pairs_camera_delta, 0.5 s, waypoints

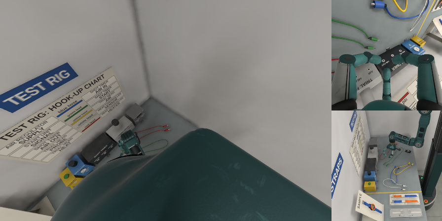R -290 278 743, -65 54 54, -72 -19 -67, 29, tips 0 -23 136, 20 11 136, -20 11 136. Base. Head -50 58. Camera 1693, 0 -54 -84

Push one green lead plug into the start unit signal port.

position x=+1 y=+0 z=+0 rotation rx=+0.0 ry=-0.1 rz=+0.0 thumb thumb_x=+0 thumb_y=+0 thumb_z=+0 index index_x=+0 index_y=+0 index_z=+0 middle middle_x=+0 middle_y=+0 middle_z=+0 | base forward=+5 left=+0 turn_left=+1.9
